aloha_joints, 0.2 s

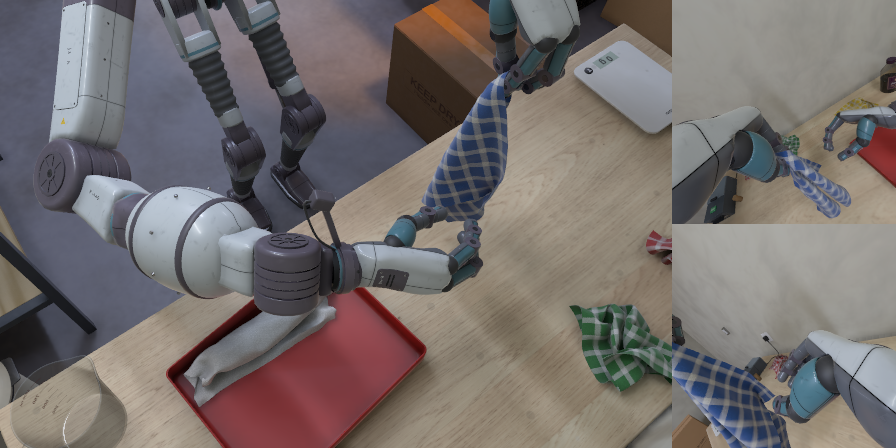R joints 79 39 -36 85 108 -57 26, 829 -105 1086, -28 89 -36, 95 30 0, 24, tips 22 36 153, 30 80 155, 6 80 154. L joints 131 29 -76 98 69 -94 66, 771 1 1257, 0 -1 -100, -100 -1 0, 0, tips 18 -53 153, 31 -63 155, 6 -64 156. Torso joints 430. Base. Camera 1067 -472 1790, -41 29 -87, 58 81 0
[2.279, 0.503, -1.331, 1.706, 1.211, -1.639, 1.157, 0.00, 0.018, -0.053, 0.153, 0.031, -0.063, 0.155, 0.006, -0.064, 0.156, 1.371, 0.676, -0.620, 1.481, 1.885, -0.994, 0.461, 0.20, 0.022, 0.036, 0.153, 0.030, 0.080, 0.155, 0.006, 0.080, 0.154, 0.430, 0.000, 0.000, 0.000]

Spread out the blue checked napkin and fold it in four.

[2.280, 0.503, -1.331, 1.706, 1.211, -1.640, 1.158, 0.00, 0.026, -0.089, 0.137, 0.028, -0.040, 0.144, 0.007, -0.050, 0.149, 1.388, 0.613, -0.624, 1.421, 1.909, -1.035, 0.404, 0.20, 0.022, 0.036, 0.153, 0.030, 0.081, 0.155, 0.006, 0.080, 0.154, 0.430, 0.000, 0.000, 0.000]
